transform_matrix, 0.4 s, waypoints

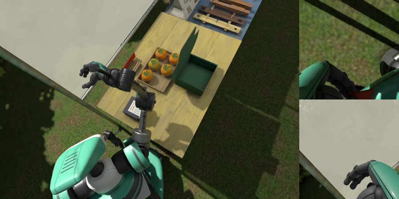R 459 -213 1268, 23 84 -49, 95 -30 -8, 40, tips 15 19 124, 24 74 125, 6 74 125, -10 40 66, -21 39 60. L 313 -23 306, -91 0 -41, -41 0 91, 0, tips 15 -38 124, 23 -52 125, 6 -50 125, -10 -42 56, -22 -42 51. Base. Camera 54 -339 1809, 33 -9 -94, -51 -85 -10
right matrix: 0.211 0.951 0.227 0.459 0.447 -0.301 0.842 -0.213 0.869 -0.076 -0.488 1.268; gripper: 0.040; thumb: 0.015 0.019 0.124; index: 0.024 0.074 0.125; middle: 0.006 0.074 0.125; ring: -0.010 0.040 0.066; little: -0.021 0.039 0.060
left matrix: -0.001 -0.411 -0.912 0.313 -1.000 0.002 0.000 -0.023 0.001 0.912 -0.411 0.306; gripper: 0.000; thumb: 0.015 -0.038 0.124; index: 0.023 -0.052 0.125; middle: 0.006 -0.050 0.125; ring: -0.010 -0.042 0.056; little: -0.022 -0.042 0.051
base: 0.000 0.000 0.000

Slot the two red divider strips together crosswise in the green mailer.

right matrix: 0.211 0.951 0.228 0.459 0.447 -0.301 0.842 -0.213 0.869 -0.076 -0.489 1.268; thumb: 0.015 0.020 0.124; middle: 0.006 0.075 0.125; ring: -0.010 0.041 0.066; little: -0.022 0.039 0.060
left matrix: -0.002 -0.407 -0.914 0.317 -1.000 0.001 0.001 -0.023 0.001 0.914 -0.407 0.327; thumb: 0.017 -0.054 0.118; index: 0.022 -0.046 0.123; middle: 0.005 -0.043 0.121; ring: -0.011 -0.043 0.056; little: -0.021 -0.041 0.051
